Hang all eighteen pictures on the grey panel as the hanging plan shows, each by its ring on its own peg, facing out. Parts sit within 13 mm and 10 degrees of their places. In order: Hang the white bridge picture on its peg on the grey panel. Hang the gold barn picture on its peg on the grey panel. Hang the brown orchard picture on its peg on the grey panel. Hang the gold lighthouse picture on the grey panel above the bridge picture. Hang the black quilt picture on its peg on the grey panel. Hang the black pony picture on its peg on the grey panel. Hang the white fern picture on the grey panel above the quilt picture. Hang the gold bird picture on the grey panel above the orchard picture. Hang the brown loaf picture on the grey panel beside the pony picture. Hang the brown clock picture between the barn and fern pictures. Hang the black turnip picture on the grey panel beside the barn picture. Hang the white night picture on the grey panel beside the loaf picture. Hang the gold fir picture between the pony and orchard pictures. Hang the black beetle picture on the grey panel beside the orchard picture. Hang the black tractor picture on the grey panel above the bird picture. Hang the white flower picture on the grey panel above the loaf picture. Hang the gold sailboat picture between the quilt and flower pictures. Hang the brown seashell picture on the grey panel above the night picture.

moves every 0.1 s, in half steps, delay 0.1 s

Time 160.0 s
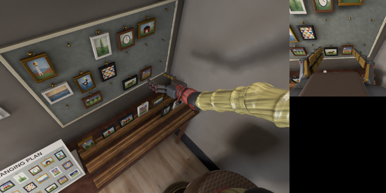C551 R522650401442526577580501560106e584556279

R550598487
R548598488
R548598488
R547598488
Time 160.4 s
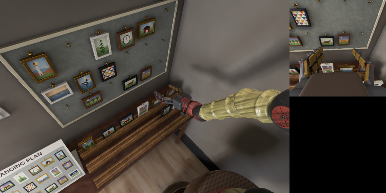C551 R532672398442526577580501560106e584566291

R547598490
R545600491
R543600491
R541600492
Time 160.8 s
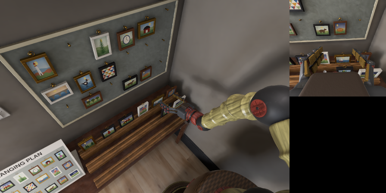C551 R542694397441526577580501560106e587579304

R539590490
R533578492
R524556495
R513536496
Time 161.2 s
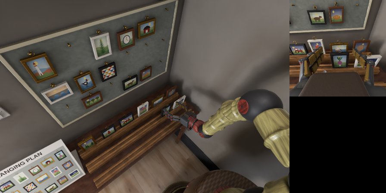C551 R550714396441526577580501561106e592596315

R507516496
R503506495
hold
hold
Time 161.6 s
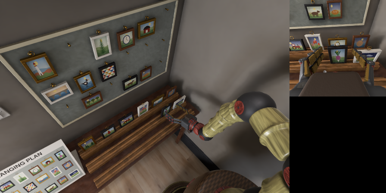C551 R552719395442526577580500560106e593601317

hold
hold
R498496499
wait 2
R499496496
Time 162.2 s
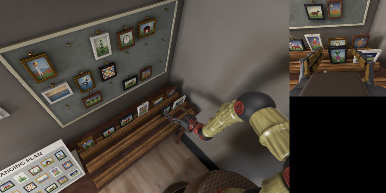C551 R552719396442526577580500560106e593600317

hold
R498496499
R495504504
R489516512
R483526520
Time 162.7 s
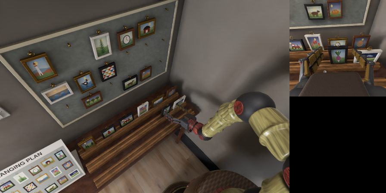C551 R551720396442526577580500560106e592601317

R479530527
R478522525
R482512518500500500472
R490502509
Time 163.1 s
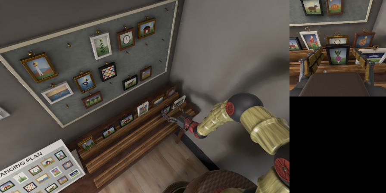C551 R547726402442526577580501560106e589608322

hold
R499496498
R499496498
hold
